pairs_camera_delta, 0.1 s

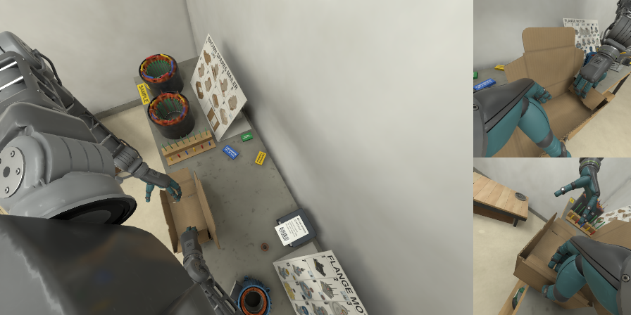R -180 344 811, 1 37 93, -39 -85 35, 34, tips 15 23 124, 21 71 125, 4 73 124, -13 68 122. L -294 166 806, -2 83 55, -99 4 -9, 96, tips 15 12 123, 21 -106 124, 4 -107 125, -12 -107 122. Base. Head 55 69. Camera 931, 0 -36 -93

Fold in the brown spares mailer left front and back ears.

R: position x=+4 y=+12 z=+7 rotation rx=-1.8 ry=+0.4 rz=-0.1 grip=-15 thumb thumb_x=+0 thumb_y=+6 thumb_z=-1 index index_x=+0 index_y=-4 index_z=+0 middle middle_x=+0 middle_y=-3 middle_z=+0 ring ring_x=+0 ring_y=-2 ring_z=+0 | L: position x=+12 y=-31 z=+14 rotation rx=+2.8 ry=+2.6 rz=-4.4 index index_x=+0 index_y=+0 index_z=+0 middle middle_x=+0 middle_y=+0 middle_z=+0 ring ring_x=+0 ring_y=+0 ring_z=+0 | base forward=+0 left=+0 turn_left=+0.0
